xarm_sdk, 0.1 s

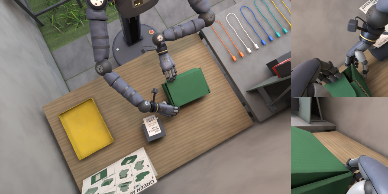R 686 -99 46, -8 51 -86, 82 52 24, 56, tips 15 13 124, 19 88 125, 5 80 125, -13 80 122, -28 83 109. L 523 -56 121, 53 -8 -85, -84 12 -53, 60, tips 15 -12 124, 21 -87 125, 4 -87 125, -13 -91 122, -27 -84 109. Base. Camera 718 -302 1174, -14 7 -99, 48 88 0
right.set_servo_cartesian([686.2, -98.5, 46.2, 164.4, -27.2, 129.9])
right.set_gripper_position(492)
right.move_thumb(14.8, 13.4, 123.9)
right.move_index(18.7, 87.9, 124.7)
right.move_middle(5.1, 80.1, 125.3)
right.move_ring(-13.0, 80.4, 121.6)
right.move_little(-27.5, 83.1, 109.3)
left.set_servo_cartesian([522.7, -56.1, 121.4, -147.8, -0.2, -98.3])
left.set_gripper_position(533)
left.move_thumb(15.3, -11.6, 124.2)
left.move_index(20.9, -86.8, 124.9)
left.move_middle(4.0, -86.8, 125.0)
left.move_ring(-12.5, -91.2, 122.2)
left.move_little(-27.3, -84.0, 109.1)
base.move(0.0, 0.0, 0.0)

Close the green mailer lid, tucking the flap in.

right.set_servo_cartesian([672.8, -89.0, 43.0, 163.3, -26.1, 133.8])
right.set_gripper_position(321)
right.move_thumb(14.9, 13.6, 124.0)
right.move_index(23.2, 51.1, 118.8)
right.move_middle(4.1, 80.1, 125.3)
right.move_ring(-13.0, 80.6, 121.7)
left.set_servo_cartesian([518.1, -51.3, 117.9, -149.8, 0.0, -98.1])
left.set_gripper_position(724)
left.move_thumb(15.4, -11.7, 124.2)
left.move_index(24.7, -109.8, 120.8)
left.move_middle(3.2, -106.1, 126.4)
left.move_ring(-13.3, -92.2, 122.1)
left.move_little(-27.3, -83.2, 109.1)
base.move(-0.2, 0.0, 0.0)
